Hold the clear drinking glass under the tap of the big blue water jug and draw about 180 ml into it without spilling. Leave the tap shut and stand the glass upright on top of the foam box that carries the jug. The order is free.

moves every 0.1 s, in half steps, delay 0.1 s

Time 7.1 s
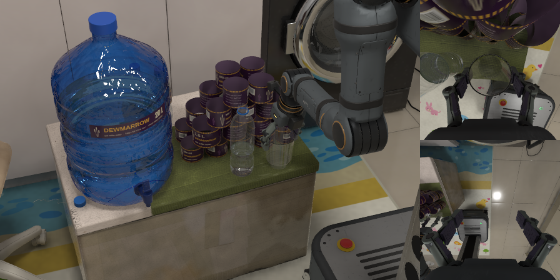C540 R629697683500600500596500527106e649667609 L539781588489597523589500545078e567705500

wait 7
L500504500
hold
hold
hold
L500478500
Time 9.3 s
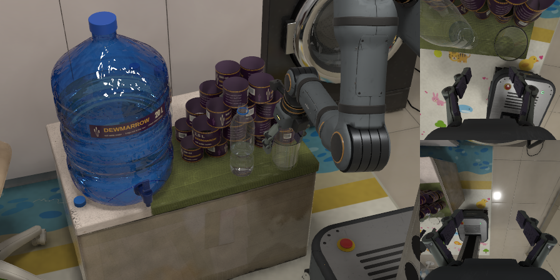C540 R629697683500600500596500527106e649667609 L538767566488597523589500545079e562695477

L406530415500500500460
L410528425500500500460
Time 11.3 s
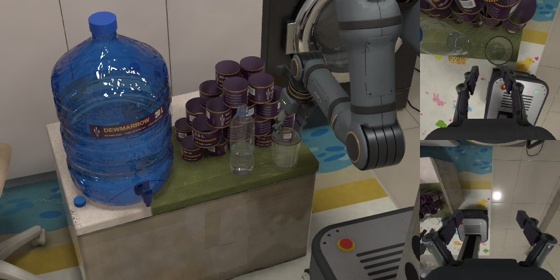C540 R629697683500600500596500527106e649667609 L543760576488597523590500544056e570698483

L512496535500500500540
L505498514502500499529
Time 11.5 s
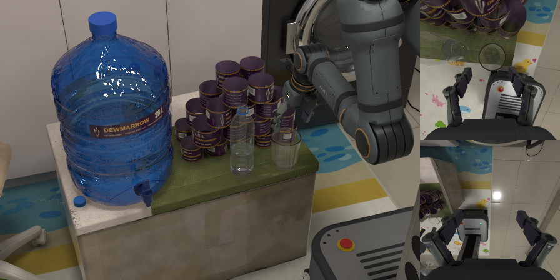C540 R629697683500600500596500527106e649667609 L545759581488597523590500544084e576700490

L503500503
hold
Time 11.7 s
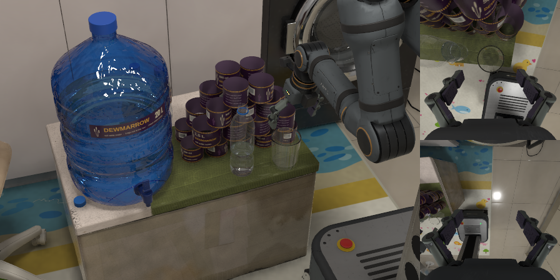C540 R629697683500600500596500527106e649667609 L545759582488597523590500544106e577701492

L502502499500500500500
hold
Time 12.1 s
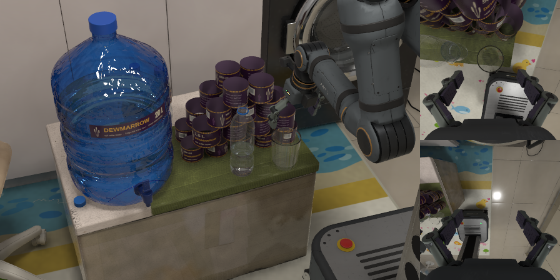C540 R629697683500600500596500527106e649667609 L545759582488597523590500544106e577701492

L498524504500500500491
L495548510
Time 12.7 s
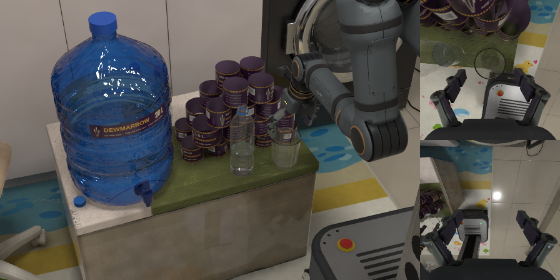C540 R629697683500600500596500527106e649667609 L544769585489597523590500544097e575702494

L493570514
L495554510
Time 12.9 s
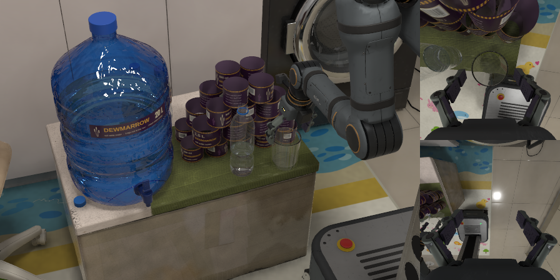C540 R629697683500600500596500527106e649667609 L544775586488597523590500544097e573703496

L497534505
hold
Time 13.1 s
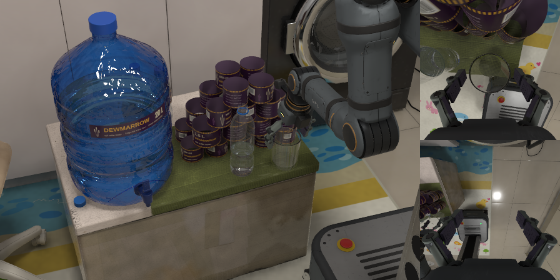C540 R629697683500600500596500527106e649667609 L543779587488597523590500544097e572704498

hold
L500504500500500500460
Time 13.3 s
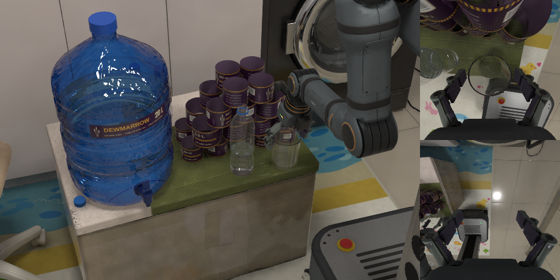C540 R629697683500600500596500527106e649667609 L543780587488597523590500544097e571704499

L500502500500500500460
L500502500500500500460
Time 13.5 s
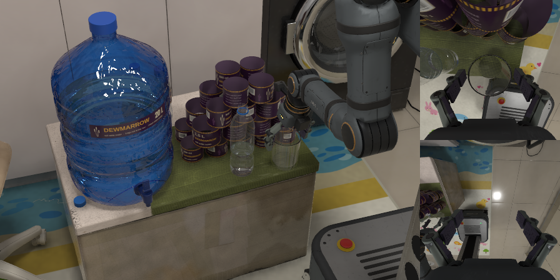C540 R629697683500600500596500527106e649667609 L543781587488597523590500544097e571704499

hold
L502502499500500500460
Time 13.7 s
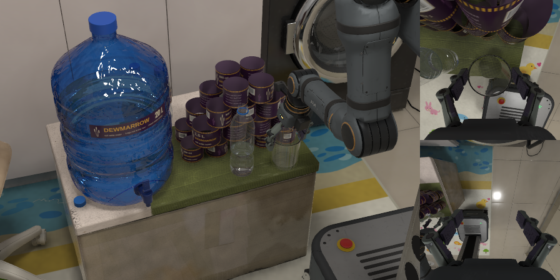C540 R629697683500600500596500527106e649667609 L543781587488597523590500544083e571704499

L502502499502500499460
L502502499502500499490
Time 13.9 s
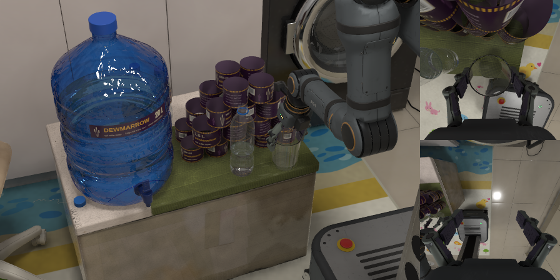C540 R629697683500600500596500527106e649667609 L543781587488597523590500544078e571704499

L500502500500500500490
L500502500500500500490
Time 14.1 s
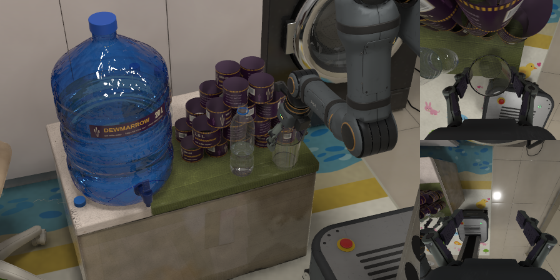C540 R629697683500600500596500527106e649667609 L543781587489597523590500544078e571704499

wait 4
L499476498
L500450497
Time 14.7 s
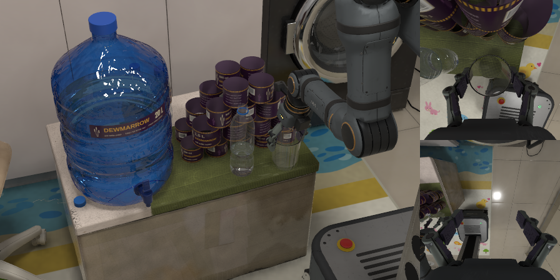C540 R629697683500600500596500527106e649667609 L543781587488597523590500544078e571704499

L499420487
L502406472
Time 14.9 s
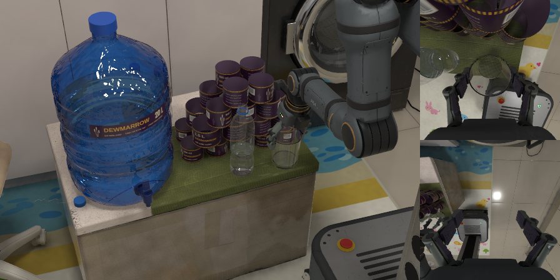C540 R628697683500600500596500527106e649667609 L543778587489597523590500544078e572704498

L501424441
L499452408
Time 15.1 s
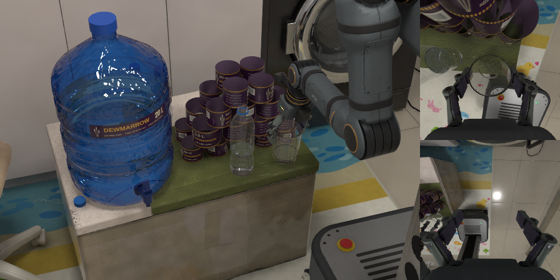C540 R629697683500600500596500527106e649667609 L543771586489597523590500544078e572703496

L490484386
L477502379
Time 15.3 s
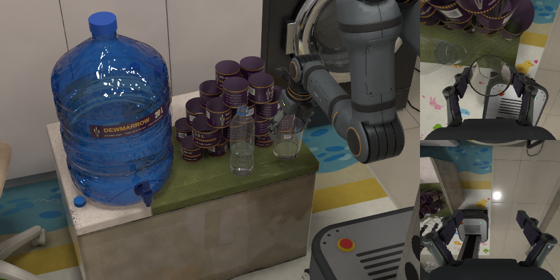C540 R629697683500600500596500527106e649667609 L543766581489597523590500544078e572701490

L450512389
L427518402
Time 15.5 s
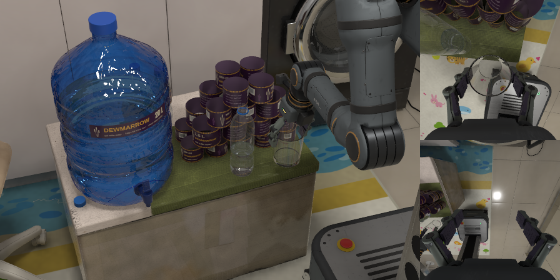C540 R629697683500600500596500527106e649667609 L542766572488597524590500544078e569697481

L408524413
L400526420
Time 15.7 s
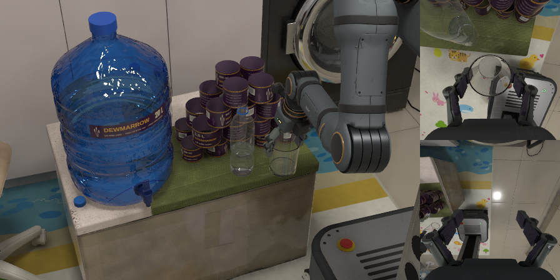C540 R629697683500600500596500527106e649667609 L538767564489596524590500544078e558692473

L396526421
L396526424
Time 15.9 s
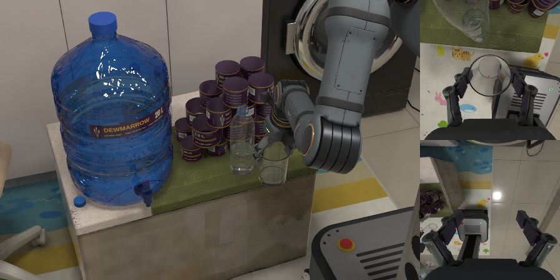C540 R628697683500600500596500527106e649667609 L530769558489597524590499544078e543686468

L394530425
L392536432
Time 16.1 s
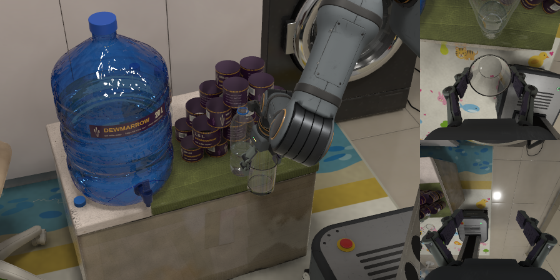C540 R628697683500600500596500527106e649667609 L523771552489597524590499544078e530678467

L392540435
L391542439
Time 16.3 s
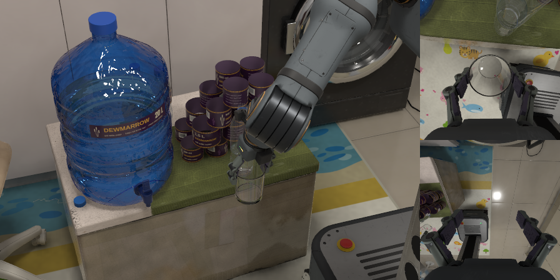C540 R628697683500600500596500527106e649667609 L515774546489597524590499544078e521670468

L391542439
L389542438500500503500
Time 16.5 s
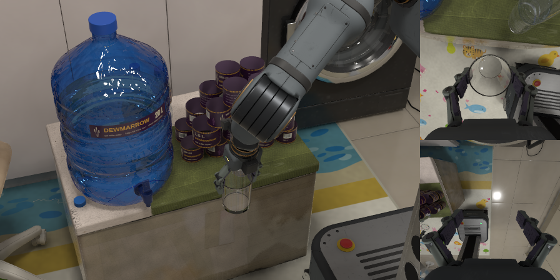C540 R628697683500600500596500527106e649667609 L507777542489597524590499544078e516666470

L389542438
L388542439
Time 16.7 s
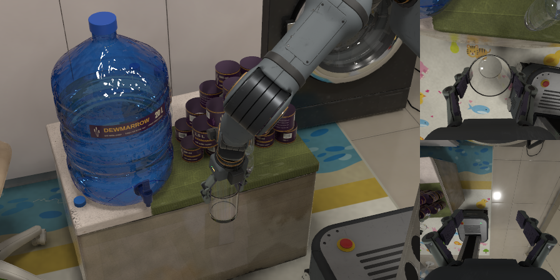C540 R628697683500600500596500527106e649667609 L498780537490597523590499544078e513665471

L389544440
L388542442
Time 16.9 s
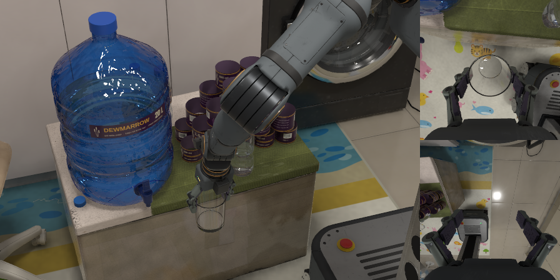C540 R628697683500600500596500527106e649667609 L490784532489597524590499544078e513665472

L384540447
L382536454
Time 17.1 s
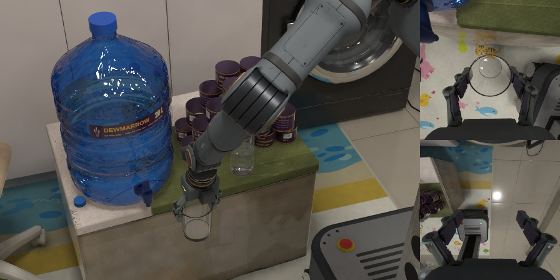C540 R628697683500600500596500527106e649667609 L482787528489597523590499544078e513667473

L390530463
L407524470
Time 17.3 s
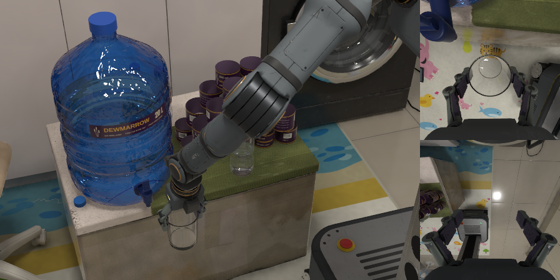C540 R628697683500600500596500527106e649667609 L473790524489597523590499544078e514671476

L437516480
hold
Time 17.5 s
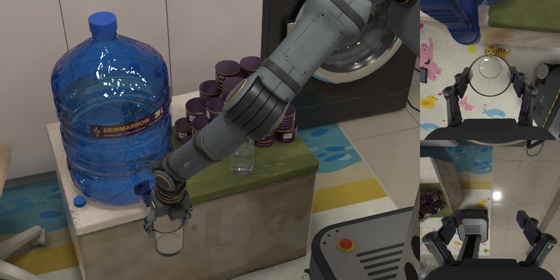C540 R628697683500600500596500527106e649667609 L465792522489597524590500544078e514675480

hold
hold
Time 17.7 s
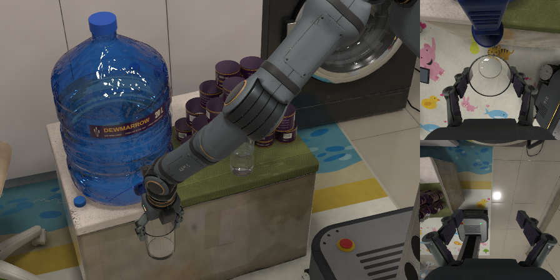C540 R628697683500600500596500527106e649667609 L461793521489597524590500544078e514677482

hold
hold
